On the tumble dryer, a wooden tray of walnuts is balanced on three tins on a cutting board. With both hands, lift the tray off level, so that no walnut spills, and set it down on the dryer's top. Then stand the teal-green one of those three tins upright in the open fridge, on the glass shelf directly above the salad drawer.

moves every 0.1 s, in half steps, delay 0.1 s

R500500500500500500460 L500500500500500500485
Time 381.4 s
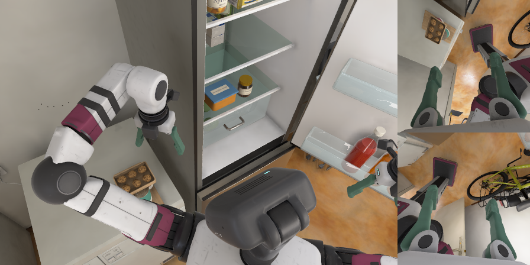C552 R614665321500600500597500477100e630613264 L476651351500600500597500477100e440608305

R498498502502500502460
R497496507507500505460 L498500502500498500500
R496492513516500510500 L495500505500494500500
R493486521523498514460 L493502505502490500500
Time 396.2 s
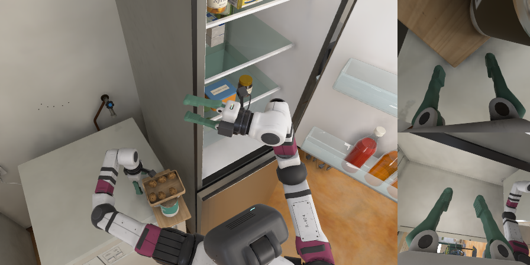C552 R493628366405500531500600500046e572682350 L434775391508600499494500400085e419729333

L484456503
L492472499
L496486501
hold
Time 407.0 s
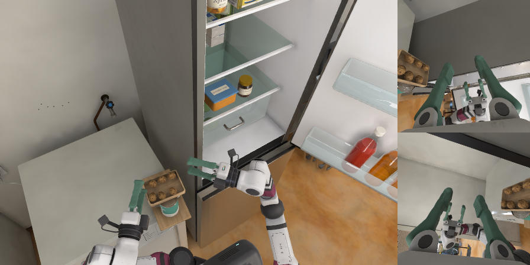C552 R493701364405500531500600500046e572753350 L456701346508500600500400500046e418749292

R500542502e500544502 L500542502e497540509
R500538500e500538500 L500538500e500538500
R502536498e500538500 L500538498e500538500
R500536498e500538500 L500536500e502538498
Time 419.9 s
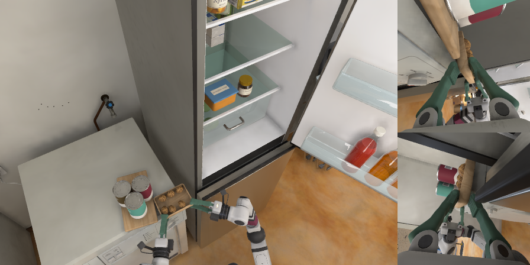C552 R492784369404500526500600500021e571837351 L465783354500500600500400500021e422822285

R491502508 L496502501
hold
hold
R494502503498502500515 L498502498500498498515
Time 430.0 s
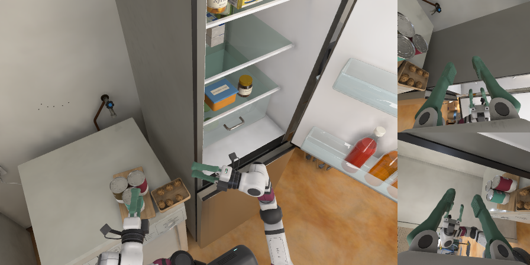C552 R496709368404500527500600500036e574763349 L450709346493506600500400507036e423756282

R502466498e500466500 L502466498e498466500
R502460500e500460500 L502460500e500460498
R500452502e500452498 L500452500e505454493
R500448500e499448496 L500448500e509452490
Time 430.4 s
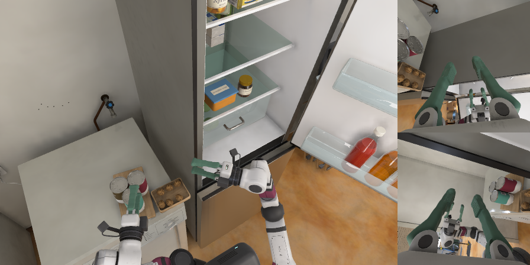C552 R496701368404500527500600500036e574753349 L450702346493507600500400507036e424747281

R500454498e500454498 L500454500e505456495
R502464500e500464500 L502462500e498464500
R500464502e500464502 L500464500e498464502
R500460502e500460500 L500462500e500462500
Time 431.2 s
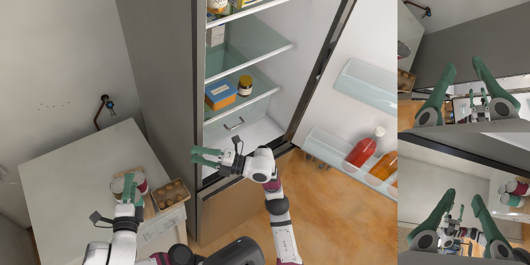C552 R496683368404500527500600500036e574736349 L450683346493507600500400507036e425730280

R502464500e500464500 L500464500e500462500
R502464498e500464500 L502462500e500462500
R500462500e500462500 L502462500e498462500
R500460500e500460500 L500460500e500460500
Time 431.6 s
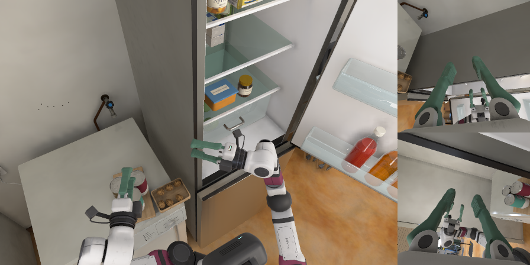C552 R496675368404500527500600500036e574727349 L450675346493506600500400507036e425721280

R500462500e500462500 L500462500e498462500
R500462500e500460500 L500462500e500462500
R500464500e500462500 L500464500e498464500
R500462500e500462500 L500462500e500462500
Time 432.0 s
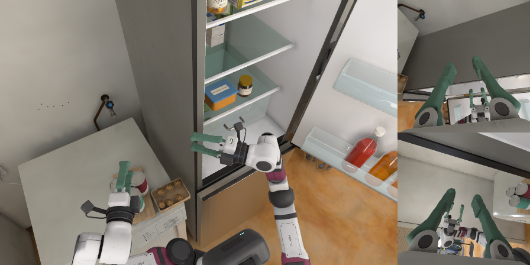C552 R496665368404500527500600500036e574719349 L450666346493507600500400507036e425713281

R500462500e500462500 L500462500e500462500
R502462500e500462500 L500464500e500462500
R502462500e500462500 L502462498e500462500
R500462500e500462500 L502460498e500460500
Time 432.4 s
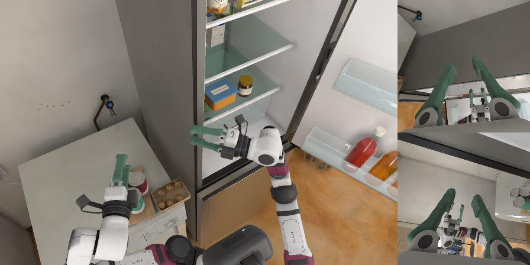C552 R496656368404500527500600500036e574710349 L450657346493507600500400507036e425704280

R500462498e500462500 L500460500e500460500
R500462500e500462500 L500462500e500462500
R500466500e500466502 L500466500e496466503
R500474500e501474504 L500474500e489470510
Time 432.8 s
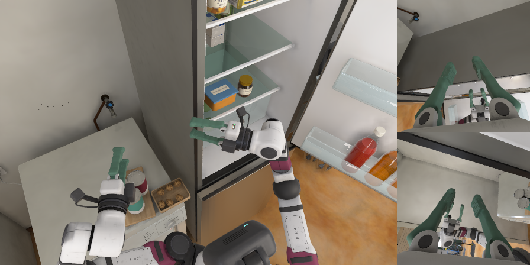C552 R496649368404500527500600500036e574702349 L450650345493507600500400507036e424696281

R500484500e501484504 L500484500e491482508
Le498492502
hold
hold
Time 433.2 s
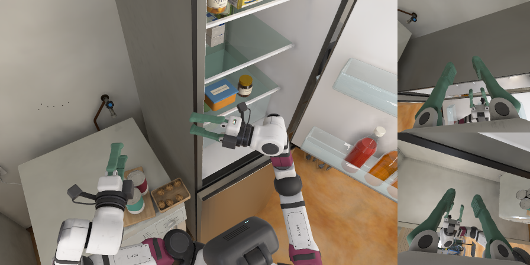C552 R496646368404500527500600500036e574700350 L450647346493506600500400506036e423694282

hold
R504496499502500500500 L512488510506506501540
R504494501 L524476524511512502540
R507494503 L535466537515518504540
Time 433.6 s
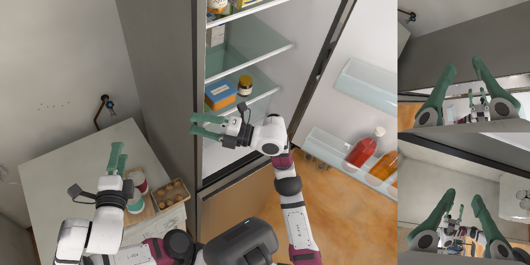C552 R496646368404500527500600500036e574700349 L453644348498502600501400502036e423693283

R509494503500502502500 L546458543521524503540
R511492502502504502500 L550454544525528502540
R511492502 L550454542525528502540
R510492500502502500500 L549458538526528500540
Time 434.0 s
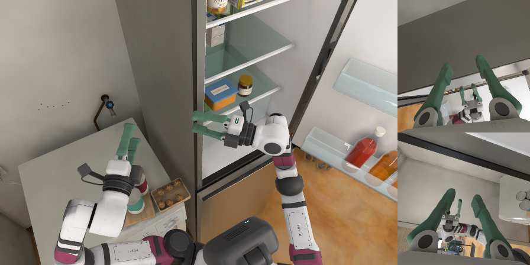C552 R498644369404499528499600501036e576699349 L462636357515489598502401488059e422691290

R510492500 L548460534526528498536
R508492501502502502500 L546462531526528496500
R509492503 L543464529525528494500
R511492502502502500500 L541468526525528494500
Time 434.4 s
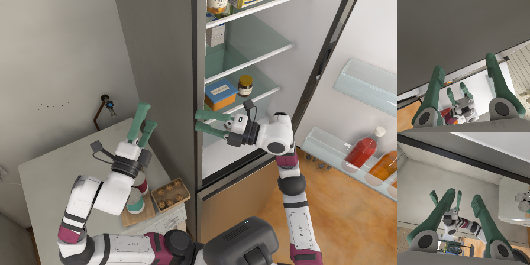C552 R500643369405498530499600503036e577698349 L473627365536468588494405468099e421691299

R511492502502502500500 L538472524527528491500
R510492500502504502500 L534476521526528487500
R510490500 L531480517524526488500
R511490502502502502500 L526484512524526486500
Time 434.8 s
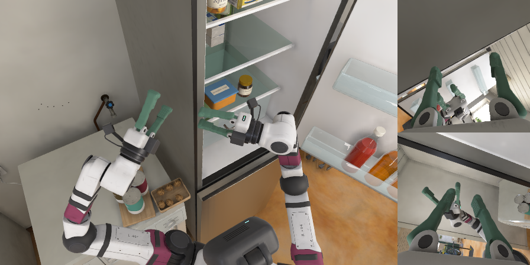C552 R503641369405497532498600504036e578697349 L481622370549450572479414454100e419692309

R510492500 L522490509524526484500
R510492500502502500500 L517496507524524484500
R511492502502504500500 L515502506521524482500
R512490502502504502500 L509508503521524480500e495530545
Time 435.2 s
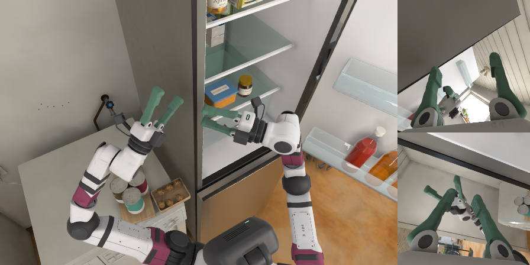C552 R505639370406496534498600506036e580696348 L485621372553432552458427446100e419696317

R512490500 L502514500519522479500e495530543
R512490502502502502500 L500522498518520477500e495542545
R512490500502504502500 L497530494518520477500
R512490502502504502500 L495542493516522475500e497540531
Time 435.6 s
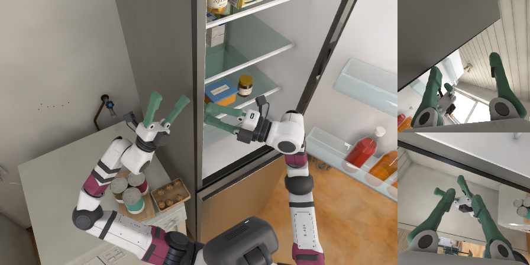C552 R508637370407495536497600508036e582695348 L485625371546417533438444445100e418705328

R514490502502504502500 L492554489514524475500e495528509
R518488499504504501500 L494572487508524476500e493520497
R518488499 L494580489504522477500e494550515
R510492498 L497552492502514486500e498552523
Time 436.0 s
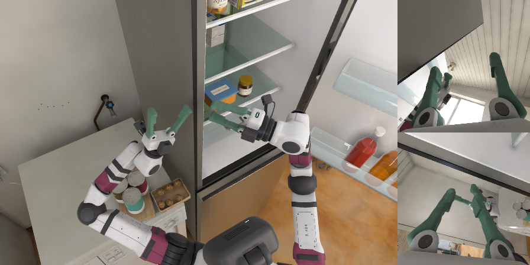C552 R511634370408493538497599510036e584693348 L483641369534408520420461454100e416713331

R503498504500502500500 L498516498
hold
L502498498
hold
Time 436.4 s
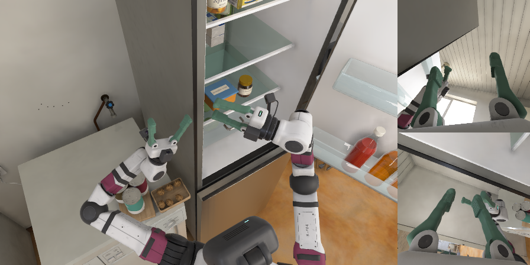C552 R512634371408493538497599510036e584693347 L483643369532407519418463456100e416716332

hold
hold
hold
R500500500 L500500500
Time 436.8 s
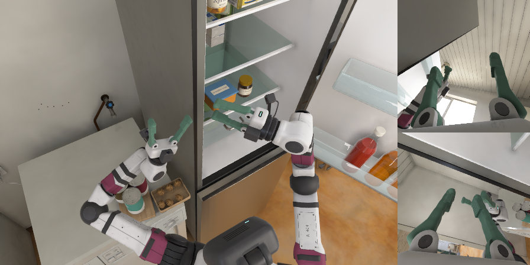C552 R512634371408493538497599510036e584693347 L483643369533407519418462456100e416716332

L502500500
hold
R500500502
hold
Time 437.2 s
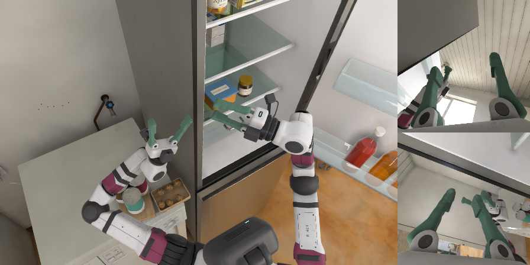C552 R512634371408493539497599510036e584693347 L483643369532407519418462456100e417717333

R504498499 L497524496499504496500
R512492500502502502500 L497566492494512489500
R516488499502504502500 L494594491489518484500
R516488501502504502500 L488602492485518482500
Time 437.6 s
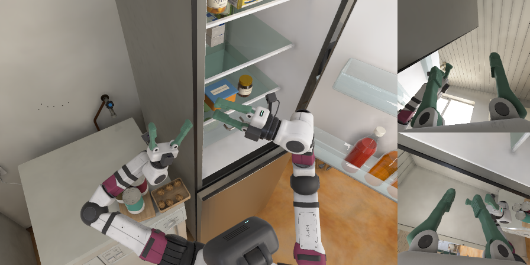C552 R514633371409492540496599511036e586692347 L482656368527406521413467464100e416724332

R517488503502504502500 L484602490481514485500
R516488501502504502500 L480600487477512486500
R516488497504504501500 L476596488475508484500
R516488497504504501500 L468594491475504482500
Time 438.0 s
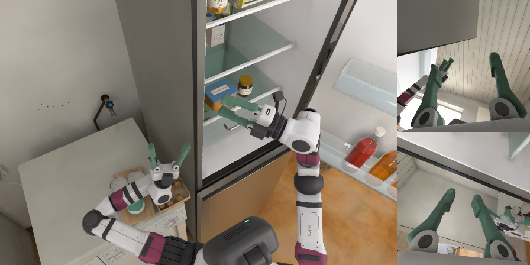C552 R517630371410490542496599513036e588691346 L478676366520408533407472477100e413738325

R516490501502504502500 L457594497475498482500
R514490502502504502500 L452592502473492484500
R514490500502504502500 L450590502473486484500
R514490500502504502500 L447590499473482484500
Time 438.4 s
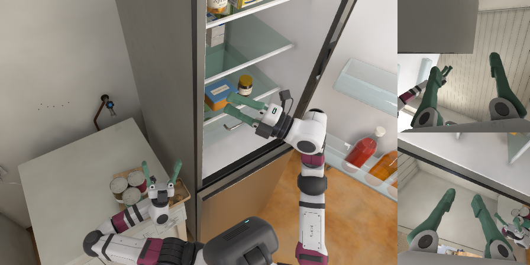C552 R521628371411488545495599516036e590690346 L467700366503416554404482477100e413753309

R516490499502504502500 L448590492473482486500
R518488501502504502500 L451590488472482489500
R518488501502504502500 L455586483471482487500
R518488499502504502500 L460582476471482485500
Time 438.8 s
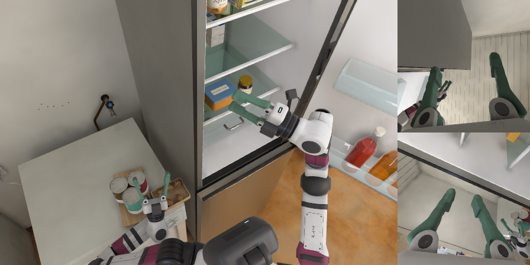C552 R524626372413487547494598517036e592689345 L457718363489428568406485468100e418763286

R518490499503506504500 L463580474471486485500
R518490499 L467576475471488483500
R516490501502504502500 L470576477469490483500
R516490501502504502500 L472576478470492481500
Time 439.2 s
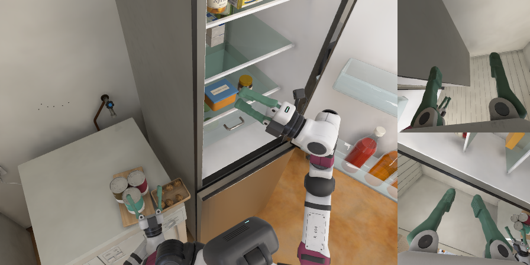C552 R528623372415484550493598519036e594688344 L448738357471450581409489461100e429766264

R514490502502504502500 L476578480470492479500
R514492500502504502500 L479580483470494479500
R514492500502504502500 L481580485470496479500
R512492502 L485582482472498478500
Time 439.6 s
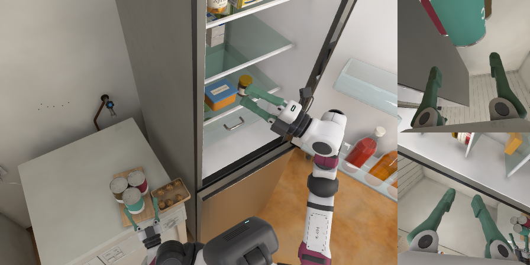C552 R531621371416483552493598521036e596687343 L444754353461471588409494458100e441765250

R510494500502502502500 L489572484476498480500
R508496499 L492554487481498485500
L495534493488500490500
L497514496
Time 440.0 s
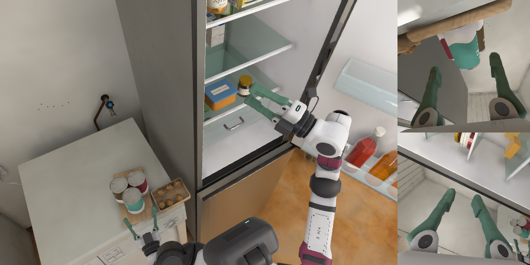C552 R533620371417481553492597522036e597687343 L442768350458492590409500457100e448763244

hold
L500500500
hold
R502500500
hold
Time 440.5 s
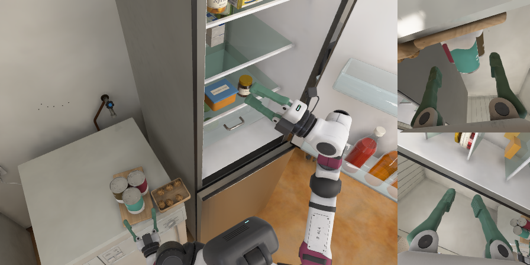C552 R533620372417481552492597522036e597687343 L441769350458493590409500458100e448763244

R502498500
hold
hold
hold
L497500509500498500500
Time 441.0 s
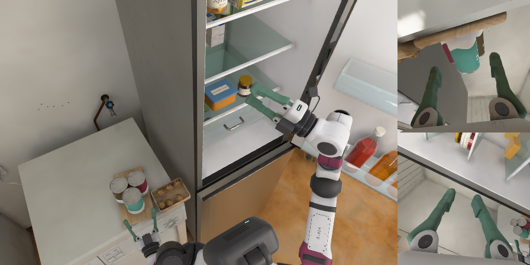C552 R533620372417481552492597522036e597687343 L441769350458493590409500458100e448763244

L491498518
L485498529500496500500
L480498538500494500500
L479498542500494500500
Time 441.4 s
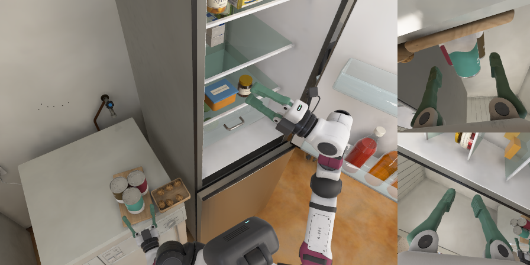C552 R533620371417481553492597522036e597687343 L438768356455492589411500455100e445769251

L478498540498494500500
L478498536500494500500
L479498532500494500500
R500500498 L484498527
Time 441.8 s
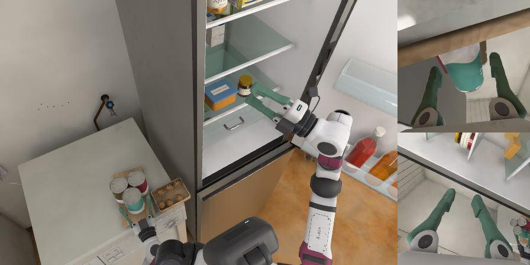C552 R533620372417481553492597522036e597687342 L433768365452493587413500452100e439774261

L489498518
L493498509500498500500
L498500502
hold
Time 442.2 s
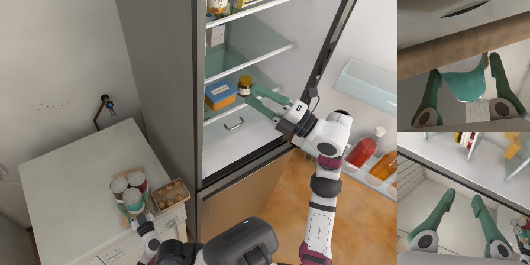C552 R533620371417481553492597522036e597687343 L432768367451493587413500450100e437775264

L502500500500500500460
L500500500500500500460
L500500500500500500460
hold
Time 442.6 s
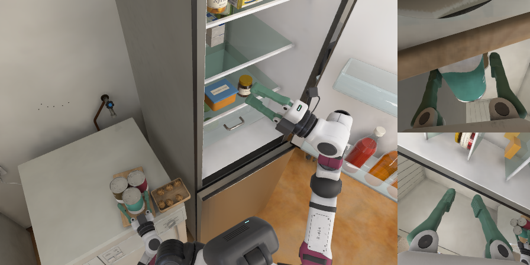C552 R533620371417481553492597522036e597687343 L432768367451493587413500450098e437775264

hold
L500498500502500500460
L500498500500500500460
L500500500500500500460
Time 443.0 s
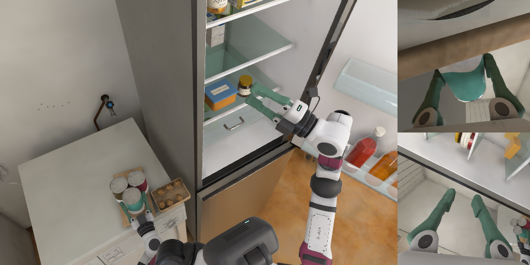C552 R533620371417481553492597522036e597687343 L432768367451493587413500450075e437775264

L500500498500500500490
L500500498500500500490
L500500500500500500490
hold
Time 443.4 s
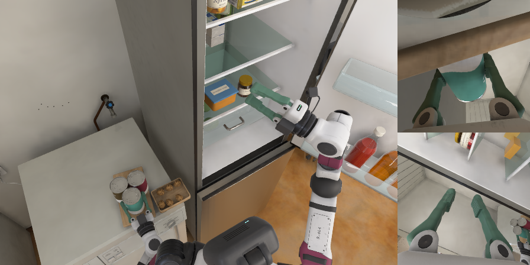C552 R533620371417481553492597522036e597687343 L432768367451493587413500451074e437775264

R500500500
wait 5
L500500498
R498500500
hold
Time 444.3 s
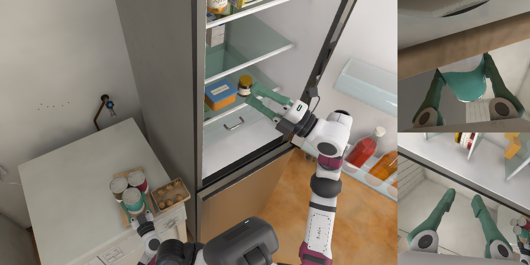C552 R533620372417481553492597522036e597687343 L432768367451493587413500451074e437775264

hold
hold
L499498496500496500500
L497496496500492500500
L499490494500486500500
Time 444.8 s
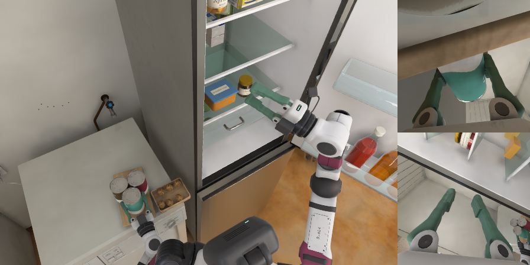C552 R533620372417481553492597522036e597687343 L431768367448493585415500448074e439777264

L501482492500478500500
L502474488500470500500
L506470485502466502500
L507468483502466502500
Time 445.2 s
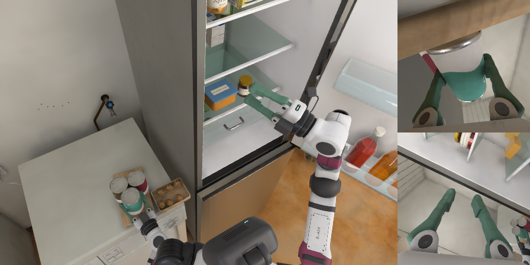C552 R533620372417481553492597522036e597687343 L432763364431493572428500431074e457791272

L511468482500466500500
L515470479500464500500
L519468479500464500500
L523464482500464502500
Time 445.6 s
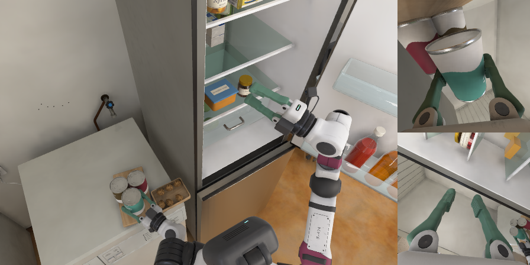C552 R533620372417482553492597522036e597687343 L435757360414494550449500414074e478801289

L527458481500464502500
L538448484500466502500
L546440486502466502500
L555432489502466502500
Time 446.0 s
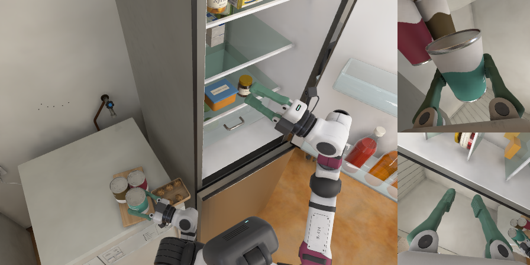C552 R533620372417482553492597522036e597687343 L441748356404493529471500404074e493800311

L561424492500466502500
L566422493500470502500
L566424495500474502500
L566424497500478502500
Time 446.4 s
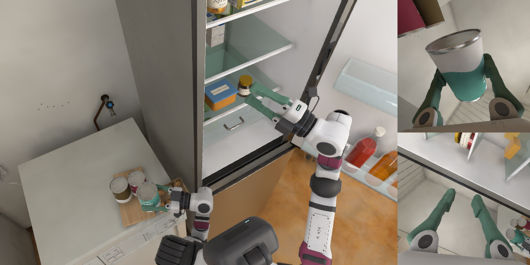C552 R533620372417481553492597522036e597687343 L455732354400494505495500400074e504790336

L567424499501482504500
L567424501501486504500
L567424503500488502500
L568424505500492502500
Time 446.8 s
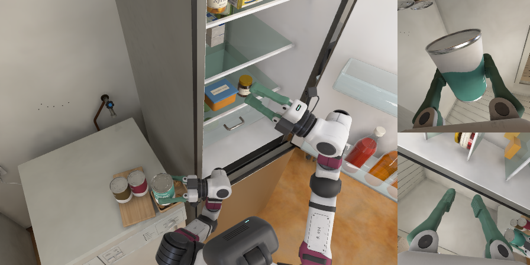C552 R533620372417481553492597522036e597687343 L471716354401494492508500400074e514775350

L566424509501496504500
L567424513501500504500
L566424517501506504500
L565426524501512504500
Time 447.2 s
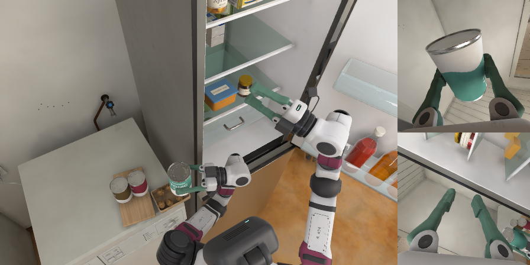C552 R533620372417481553492597522036e597687343 L488698357401494491509500400074e523758357

L564428530500516502500
L560430541500520502500
L556434554500526502500
L554452570500530502500
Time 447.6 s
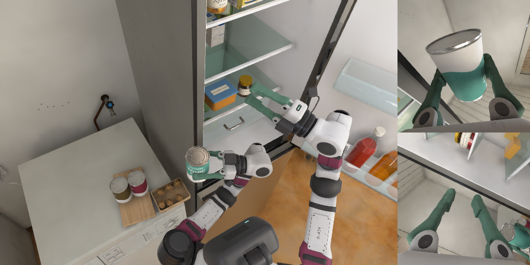C552 R533620372417481553492597522036e597687343 L502684365400494505495500400074e530740359

L554472582501534504500
L549486589501534504500
L542494594500530502500
L535498600500528500500
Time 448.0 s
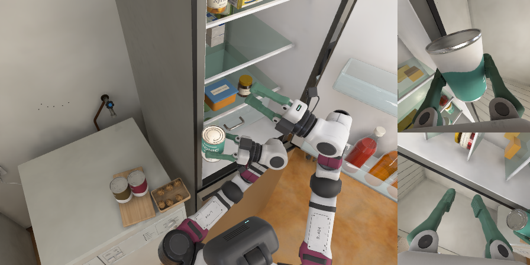C552 R533620372417481553492597522036e597687343 L512680381404493526474500403074e533732358

L523500604500526500500
L507504602500524502500
L491512601500522502500
L476520597500520500500
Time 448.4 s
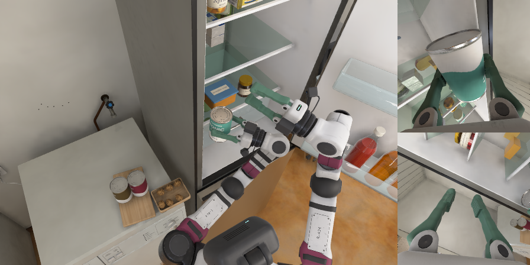C552 R533620372417481553492597522036e597687343 L516681403410493542458500409074e530729361

L463526593500518500500
L453530583500516500500
L449530571500516500500
L458522550500512500500
